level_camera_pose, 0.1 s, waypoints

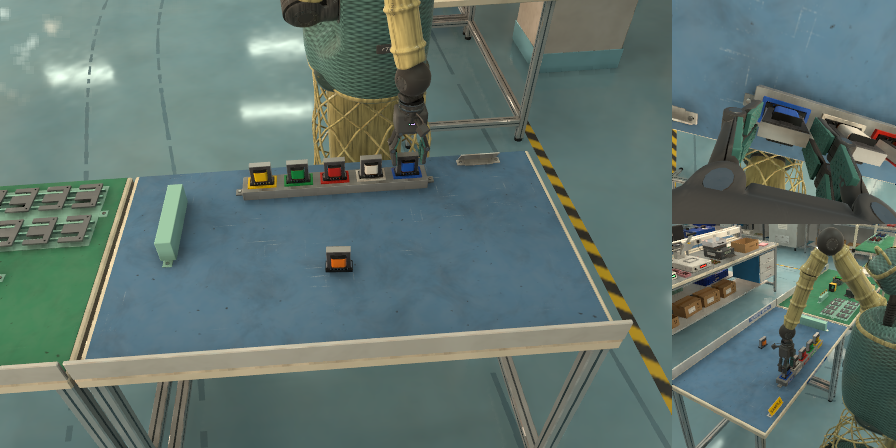R 159 933 1213, 0 100 -1, -100 0 -6, 64. Base. Camera 1027, -3 70 71, 100 4 0
R540733553500600499400500494064 B500500500

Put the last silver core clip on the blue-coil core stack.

R540733553499600499400499495072
